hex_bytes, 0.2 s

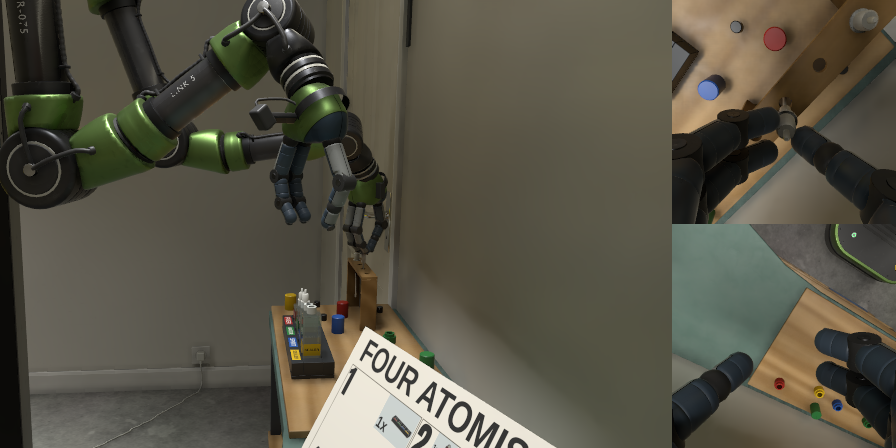R -25 113 753, 0 100 0, -69 0 72, 38, tips 0 -28 145, 12 27 147, -12 27 147. L 69 254 1269, 0 100 1, 73 -1 69, 7, tips 0 13 145, 12 -11 147, -12 -11 146. Base. Camera 1251, 0 16 99, 100 -3 0

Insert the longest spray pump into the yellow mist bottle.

800800800800800800B1E8008008008008008008008008007E57CA5E8800800800F5A800800800800800800800800800800800800
